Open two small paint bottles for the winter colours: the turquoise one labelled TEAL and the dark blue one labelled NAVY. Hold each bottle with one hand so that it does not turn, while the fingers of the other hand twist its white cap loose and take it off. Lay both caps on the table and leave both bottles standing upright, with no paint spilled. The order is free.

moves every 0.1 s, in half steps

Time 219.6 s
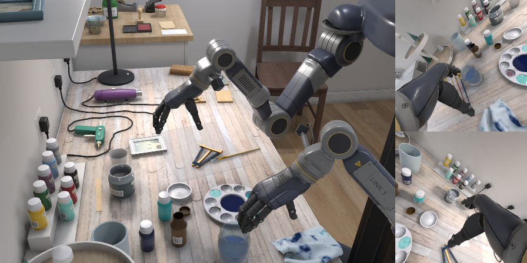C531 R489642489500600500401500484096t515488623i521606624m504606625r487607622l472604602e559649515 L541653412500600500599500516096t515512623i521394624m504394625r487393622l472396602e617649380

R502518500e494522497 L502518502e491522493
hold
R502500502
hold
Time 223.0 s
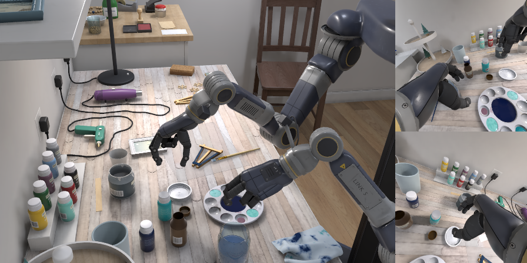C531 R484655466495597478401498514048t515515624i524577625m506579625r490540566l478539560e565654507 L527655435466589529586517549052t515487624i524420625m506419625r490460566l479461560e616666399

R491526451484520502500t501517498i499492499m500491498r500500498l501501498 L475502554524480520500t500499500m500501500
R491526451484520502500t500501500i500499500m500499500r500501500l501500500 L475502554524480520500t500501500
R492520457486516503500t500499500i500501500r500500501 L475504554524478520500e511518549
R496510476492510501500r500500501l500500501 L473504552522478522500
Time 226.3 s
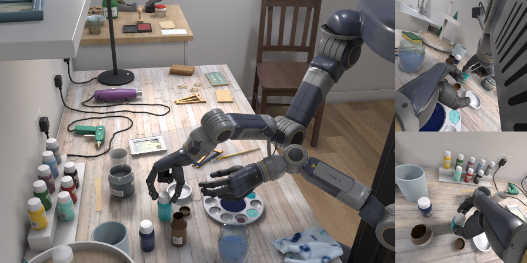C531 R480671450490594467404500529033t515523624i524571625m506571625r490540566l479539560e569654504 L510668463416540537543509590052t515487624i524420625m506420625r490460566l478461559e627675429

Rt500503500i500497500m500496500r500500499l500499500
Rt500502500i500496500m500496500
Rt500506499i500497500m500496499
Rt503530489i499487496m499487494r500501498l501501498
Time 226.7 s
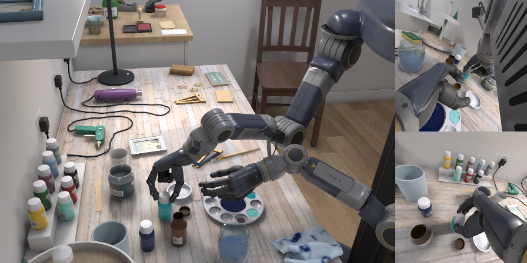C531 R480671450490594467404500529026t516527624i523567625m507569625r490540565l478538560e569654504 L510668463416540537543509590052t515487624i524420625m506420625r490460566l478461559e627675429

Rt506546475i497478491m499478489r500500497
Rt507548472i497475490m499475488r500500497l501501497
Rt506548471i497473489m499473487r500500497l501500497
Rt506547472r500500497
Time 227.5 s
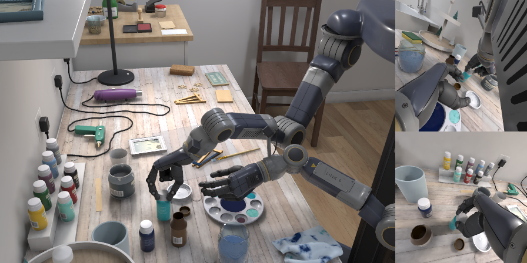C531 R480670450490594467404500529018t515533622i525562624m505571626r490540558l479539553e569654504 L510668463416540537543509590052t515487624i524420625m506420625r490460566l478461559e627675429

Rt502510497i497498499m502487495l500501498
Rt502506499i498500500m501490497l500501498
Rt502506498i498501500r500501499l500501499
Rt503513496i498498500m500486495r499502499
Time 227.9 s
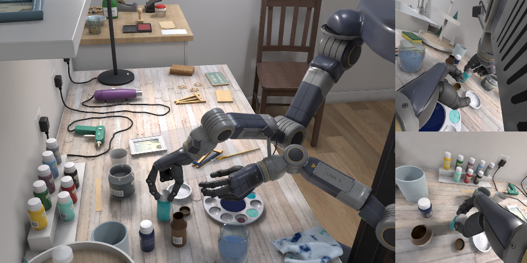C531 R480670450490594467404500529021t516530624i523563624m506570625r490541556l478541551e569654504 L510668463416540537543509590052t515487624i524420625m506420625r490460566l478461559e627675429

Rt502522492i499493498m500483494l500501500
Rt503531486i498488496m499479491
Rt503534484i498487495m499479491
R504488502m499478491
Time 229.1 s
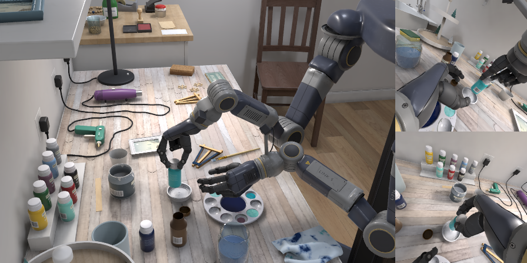C531 R486662476494597475404502529021t516530624i523562625m507569626r490543555l478542550e570659511 L509670470416540537543509590052t515487624i524420625m506420625r490460566l478461559e618674422

R517500574507500495500r500500501 L474512582
R520502584509500495500t499511497i499500500 L475512594500502498500
R518516578506500497500 L479510588
R516532562506500499500t499512497 L485508571
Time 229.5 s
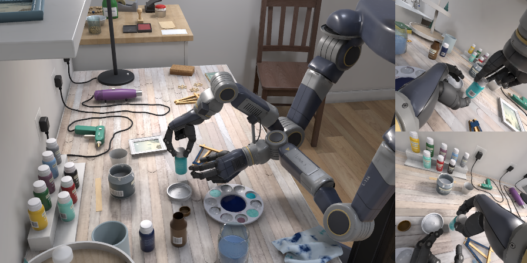C531 R489664491496598479405503530021t516530624i523563625m507569626r490543556l478542550e573663517 L503672487416540537544509590052t515487624i524420625m506420625r490460566l478461559e594668425

R511526535504500498500 L492504541
hold
L502500498500500500500
R502498498
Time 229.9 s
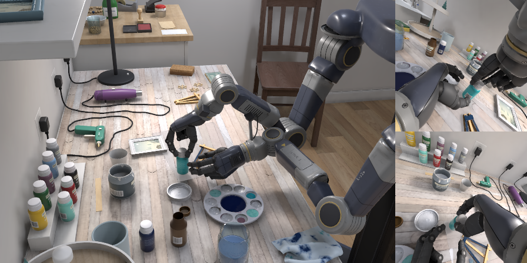C531 R490668496497598481405503530021t515530624i523563625m507569626r490543556l478542550e575665519 L502673492416541537544509590052t515487624i524420625m506420625r490460566l478461559e590666429

hold
hold
R502508500
R502516500 L502498500
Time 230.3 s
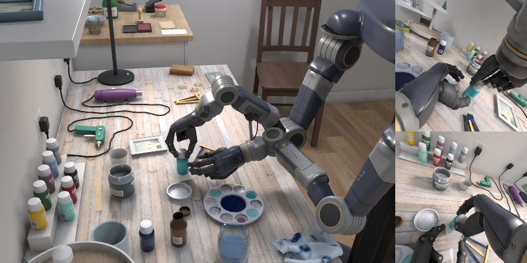C531 R490669496497598481405503530021t515530624i523563625m507569626r490543556l478542550e575665519 L502673492416541537544509590052t515487624i524420625m506420625r490460566l478461559e590666429

R502514498t500511497i500501500
R500508498t500508498m500492497
Rt500503499i501500500m500497499
Rt500499500i499500500m500501500
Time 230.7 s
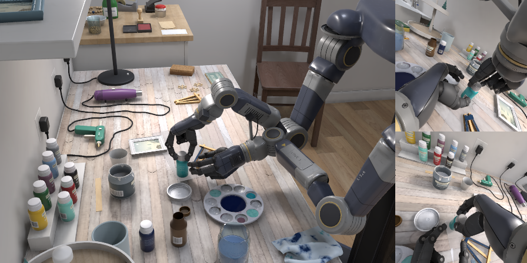C531 R490671496497598481405503530022t516529624i523564625m507569626r490543556l478542550e576666520 L502673492416541537544509590052t515487624i524420625m506420625r490460566l478461559e590666429

Rt499498500i500501500m500502500
Rt499497500i499503500m500503500
Rt500496500i500505500m500504500
Rt500490500i500510500m500507500r500498503l501498502
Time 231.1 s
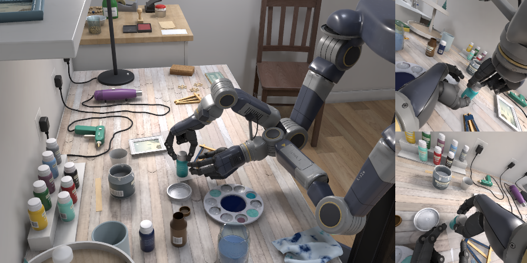C531 R490671496497598481405503530030t515525624i522567625m507573626r490543556l478542550e576666520 L502673492416541537544509590052t515487624i524420625m506420625r490460566l478461559e590666429

Ri501509501m500504500r500499503l501498505
Rm499502500r500499505l501497505
Ri501503500r500499503l501499505
Rr500497504
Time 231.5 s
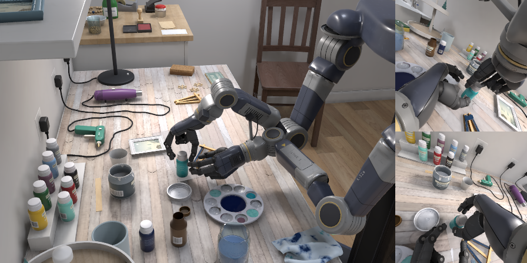C531 R490671496497598481405503530043t515517624i523575626m506577626r490542561l479539556e576666520 L502673492416541537544509590052t515487624i524420625m506420625r490460566l478461559e590666429

R504498504491500505500r500499505l500501503
R505498509485500509500r500499503l500500502
R507498511481500510500r500500502l500500502
R505498511481500508500r500500501
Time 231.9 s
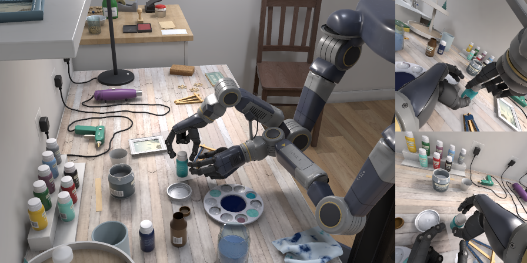C531 R491670497492595470404501529044t515517624i524576625m506577626r490540565l478539559e580668522 L502673492416541537544509590052t515487624i524420625m506420625r490460566l478461559e590666429

R503500506489500505500
hold
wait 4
R502498498
R502500498
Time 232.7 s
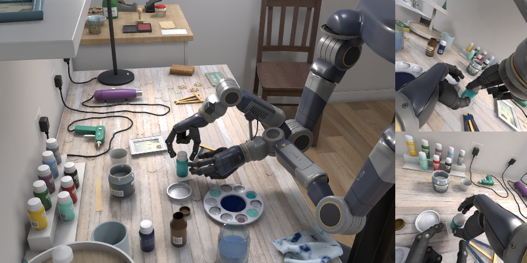C531 R491671497490594468404500529044t515517624i524576625m506577626r490540566l478539559e582669523 L502673492416541537544509590052t515487624i524420625m506420625r490460566l478461559e590666429

hold
hold
hold
L468526521
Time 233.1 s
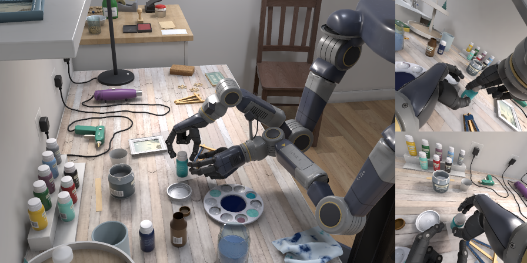C531 R491671497490594468404500529044t515517624i524576625m506577626r490540566l478539559e582669523 L501674492416541537544509590052t515487624i524420625m506420625r490460566l478461559e590666429

L436550540
R500500502 L432540541
L445518531
L470504515
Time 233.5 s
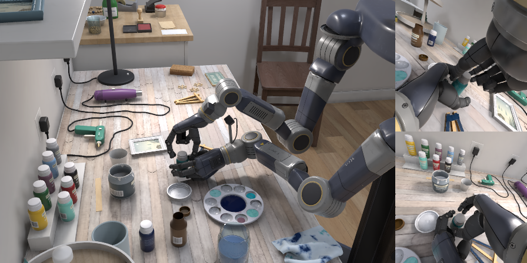C531 R491671498490594468404500529044t515517624i524576625m506577626r490540566l478539559e582669523 L487681500416541537543509590052t515487624i524420625m506420625r490460566l478461559e580660438

R502498498
L502498500
Rt500504500i500496500m500495499 Lt500496500i500504500m501504500
Rt500512500i500489500m500487499 Lt500488500i500512500m501512500
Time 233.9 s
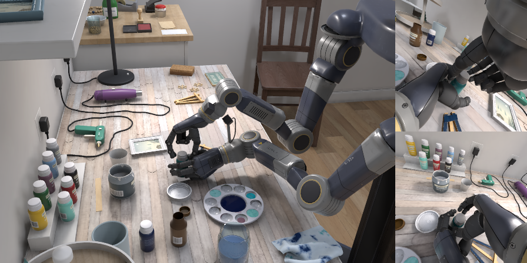C531 R491671497490594468404500529040t515519624i524574625m506574625r490540566l478539559e582669523 L487681500416541537544509590047t515485624i524422625m506422625r490460566l478461559e579659439

Ri500489500m500488500 Lt500488500i500512500m500512500
Rt500511500i500490500m500490500 Lt500489500i500512500m500512500
Rt501512497i499496499m500495498r500500499l501500499 Lt500490500i500512500m500513500
Rt503532486i498487495m499485492r500500497l501500498 Lt500490500i500510500m500508500
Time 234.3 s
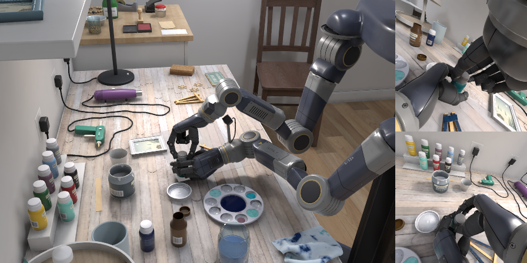C531 R491671498490594468404500529025t515526625i524565625m506567626r490540565l479539559e582669523 L487681500416541537543509590018t515470625i524437626m507438626r490460566l478461559e579659439

Rt504539481i497484493m499482490l501500497 Lt500493500i500499500m500506500
Rt505540480i498482493m500480490r500500497 Lt500500499i499499499m500502499
Rt504537482r500500497l501500497 Lt502480492i497514495m499511495r500500499
Rt503532485i498485494m500481491 Lt504463480i496526490m498519489r500500497l501499498
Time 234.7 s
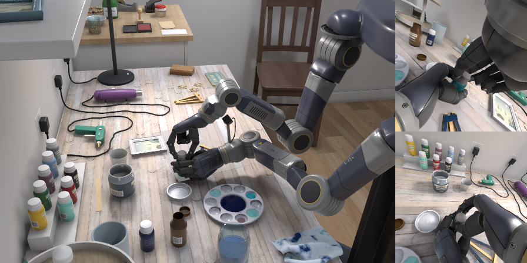C531 R491671497491594468404500529022t516529623i525564625m507568625r490540561l479539555e582669523 L487681500416541537544509590008t516465623i523440625m506443625r490460564l478461559e579659439

Rr500500497l500501498 Lt507452469i495530486m498526484
Rt504538482i497484494m498479490r500501497l500500498 Lt506455470i494525488m497522486r500500497l501499497
Rt506543477i497483493m499478489l500500498 Li493520490m496520487r500499498
R500498500t507547473i497480492m499476488r500501498l500501498 Lt506458472i495521490r499499498l500500498
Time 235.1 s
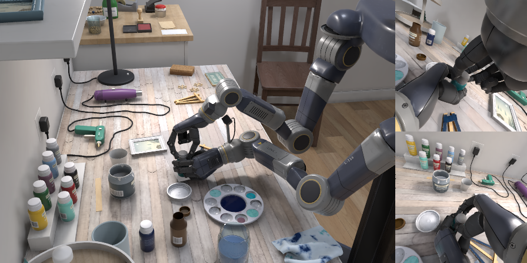C531 R491671497491594468404501529021t515528623i524563624m506567624r490541558l479539553e582669523 L487681500417541537544508589001t517462622i524445623m506447623r490457560l479460556e579659439

Rr500501498 Lr499499498l500500498
R500498500500498502500l500501499
R500498502500484502500r500501499l500501499 Lt505457472r500500498l500499498
R498498504500472500500
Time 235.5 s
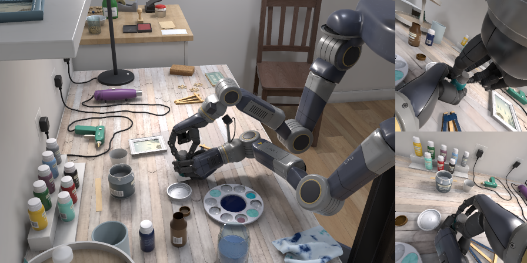C531 R491671497493594467402500521018t516530623i524561624m498565624r490542557l478541551e582669524 L487681501417541537544509589001t517462621i522444623m506448623r490455558l478459553e579659439

R498498504498466500500t506545474m507476487r499501499l500501499
R498498504498464500500 Lm499518488l500499498
R498498504500464500500
R498498502500462500500t501544474i496480491r500501500
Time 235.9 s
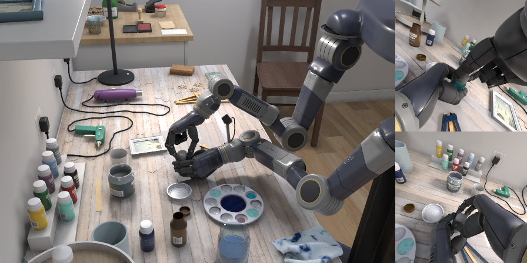C531 R491671497502594467400500494018t522531623i525563624m500565623r490542556l478542551e579668526 L487681500417542537544509589001t518462622i522444623m506449623r490455557l478458551e579659439

R498498500498462500500 Lt503457472m499517488r500501499
R500498500498462500500t497544474m505477488
R500498500498462500500
R500498500498462500500t494544474m503478489
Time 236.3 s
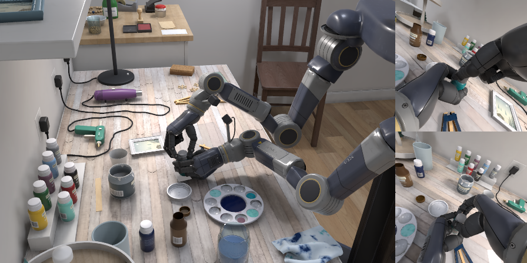C531 R491671497510594468405500470017t524531623i524562624m505564623r490543556l478542551e574666527 L487681501417542536543509590001t519462622i522445623m506449623r490456556l478458551e579659440

R498496502500462500500m500479490 Lt501457472
R500496502500462500500t492544474i497482492m498481492
R498498504500462500500t493542475i498487494m496482492
R497498506500462500500t492539476m499479490
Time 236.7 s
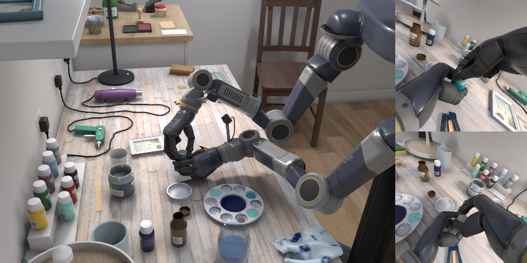C531 R491671496520594472418500442011t523535622i523557622m507564623r490543556l478542551e568663528 L487681501417542536543509590001t519463622i521445623m506449622r490456555l478458551e578659440

R497496506500462500500t491538477 Lt499457472m499516489
R493496507500462500500t500538477i498485495m497475489
R495498510500464500500t500524486i498486495m497482492 Li498518492m499515490
R497502508500464500500t500518491i497486495m498486494 Li498516493m499515489
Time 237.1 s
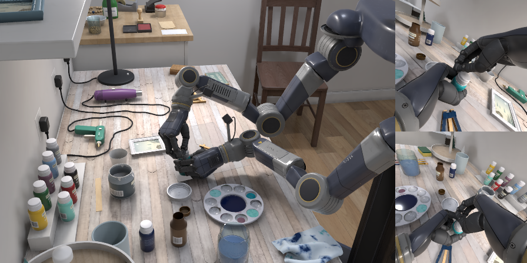C531 R491670496526594477435499424000t521552616i526555622m506553620r490543556l478542551e561658530 L487682502417542537544509589001t515465622i522448622m506449623r490455556l478458551e579659440

R501504506502462498500t498513494i494487496m499490497r500500499
R501504506502464498500t497507498i495489498m499493499r500501499 Lt502456473i498515493m499515489
R501506506502464500500t497500501i496491498m498496500l500501499 Lt501457474i498514494m499514490
R501508506502464500500t497494504i498492499m500499501
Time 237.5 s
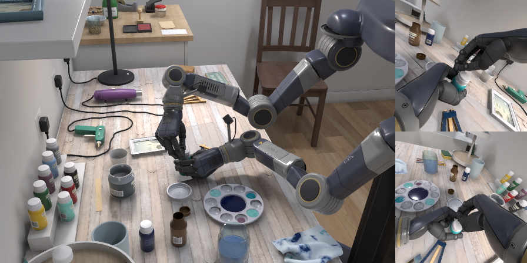C531 R491670496531594485459499409000t520554617i524558625m506551623r490544555l478542550e553651531 L487682502417541537544509589001t515465622i522447623m506449623r490455557l478458551e579659440

R503508506502464500500t496492505i499493499m500500501
R504512504502466498500t496488505i499497499m500504501l501499501 Lt501458476i496508497
R506514505502478498500t495481506i500502500m500509502r500496511l501496510 Lt501459478i495505498m499513491
Rt495477506i500504499m500511502 Lt500461480m499512492
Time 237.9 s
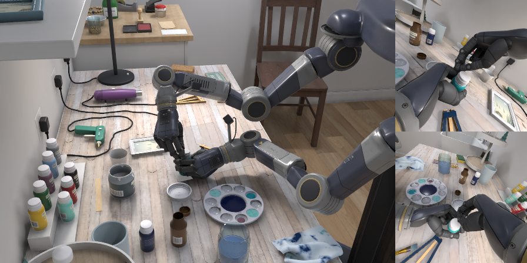C531 R490669497533594493481499402000t519553618i524560626m506556624r490541561l478539555e548644531 L488681502417541537544509589002t514465622i524447623m506449623r490455557l478458551e579659440

Rt494472507 Lt500462480i497509496m499511492
Rt493468508i500501500r500500502 Lt500463481i498511496
R505514507t493465508m500501500 Li498510496m497510493
Rt492462507 Li498508496
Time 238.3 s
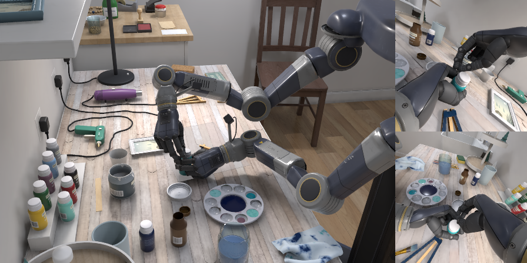C531 R490669496533594493481499402000t519548619i524561625m506562625r490540566l478539560e548644531 L488681502417541537544509589002t514465622i523448623m508449623r490455557l478458551e579659440

Rt491460506 Lt500464482i498507497m497509494
R502500500500500500500t490459506 L500500498500500500500
Rt489459505 Lm498511493
Rt490464503
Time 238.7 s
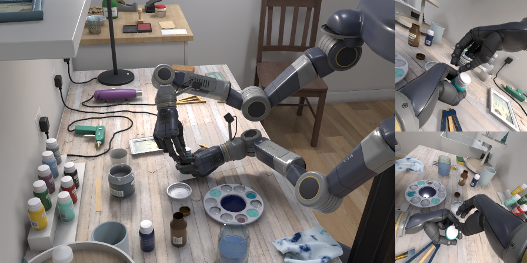C531 R490667495533594492480498402014t517533624i524562626m506562625r490540566l478539560e547643531 L488681503417541537545511589004t512467622i523448623m503448624r490455557l478458551e578658441

Rt490469501
Lt502462481m503513491
R503508512502504498500t490470500 Lt505455475i498509496m503517488
R503500512504518498500 Lt505455474
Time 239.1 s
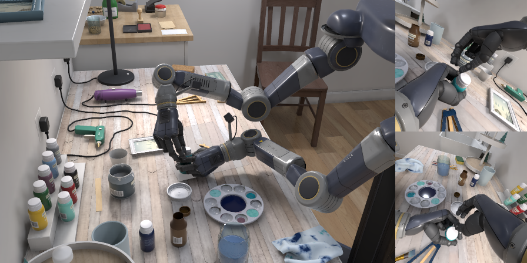C531 R490667495533594492479499402015t516531624i524562626m506562625r490540566l478539560e547643531 L488681504417541537545511589003t512467623i523449623m504448624r490455557l478458551e578658441

R503494514504532498500t490464499i500506500m500506500 Lt502469486i499506497m501511492
R504494520502536500500t492458496i500515500m500514500 Lt500493498i500501500m499503499r500501500
R506498525502536500500t494460496m500513500 Lt500501500i500498500m498499500r500500499
R507504527502536498500t496466495 L498504482t502500500i500495501m499497500r500500501
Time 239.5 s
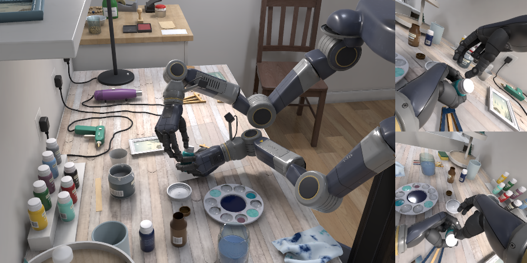C531 R490666497530594485456500410044t511515625i524574626m506573625r490540566l478539560e553650531 L489681504417541537545511589013t508476623i523450622m504446625r490456556l478458551e578658442

R508506525500538498500t499475496 Lt504495499i500494501m499497499
R508506523500538498500t501481498 L496498483506498499500t505493499i501492501m499495499r500501501l500500501
R510506521502536498500t502486499 L498498484t508500500i501483502m500483499r500503504l500502504
R510504519500536500500t503501500 L499498490506500499500t508503501i501483502m502482500r500502504l500501503
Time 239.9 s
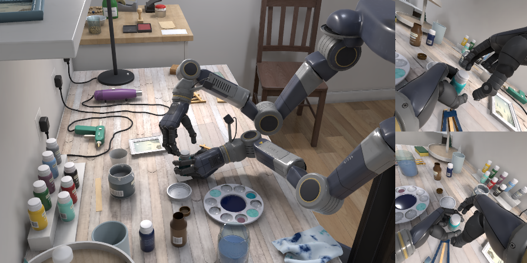C531 R491666501525594477430501428066t511495623i524577626m506576625r490540566l478539560e559657531 L488682502416541537544509589029t513478623i524435624m503433624r490457559l478460553e579659440

R509500515500536502500t504518502 L504500496t503504501i500487502m503488501r500503505l501502505
R507500509500536500500t503520502 L504498496504498500500r500501503l501500503
R506498503500538500500t502514501 L504498496r500500502l500500503
R506498501500536500500 Li500499500m501501500r500500502l500500502
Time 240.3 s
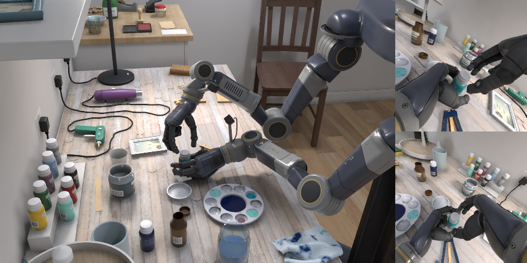C531 R492667503518594471415500448047t515514625i524577626m506576625r490540566l478539560e567662530 L488681501416540537543507590040t515481624i524426625m505425625r490459563l478460557e579660440

R506500501502536500500t500503500 L502500496r500500502
R506500501502536500500 L502500498
R506498499500536500500 Lr500501501l501500501
R506498501500536500500 Lr500501501
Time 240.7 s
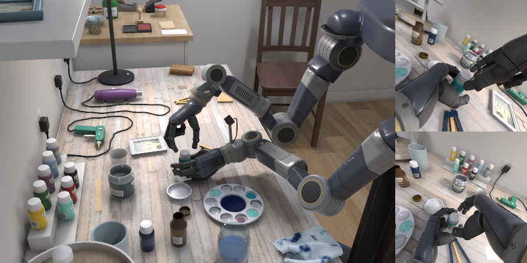C531 R492667503510594467404501473044t515517625i524577626m506576625r490540566l478539560e573666529 L488682501416540537543507590040t515480624i524426625m506426625r490459565l478461559e580660440

R506498501500536500500
R506500499500536500500
R506500499502536502500
R506498497502536502500
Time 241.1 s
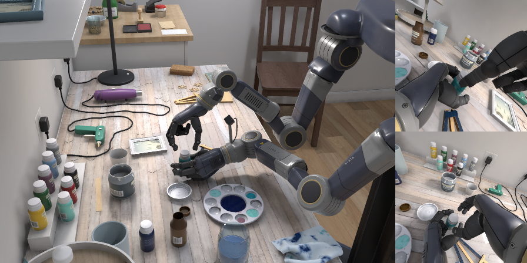C531 R493667503498594466400500504044t515517625i524577626m506576625r490540566l478539560e578668527 L488682501416540537543507590040t515480624i524426625m506426625r490460566l479460559e580660440

R506498499500536500500
R506498499500536500500
R506498499500530500500
R504500498500518500500
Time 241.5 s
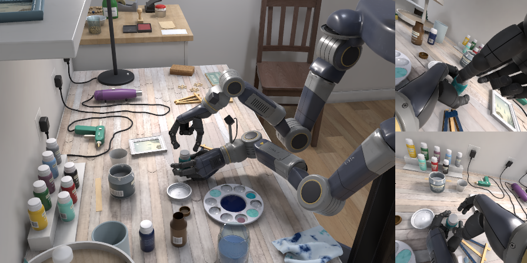C531 R493666503491594467404500527044t515517625i524577626m506576625r490540566l478539560e582669526 L488682501416540537543507590040t515480624i524426625m506426625r490460566l479460559e580660440

R502500498
hold
hold
R501502488
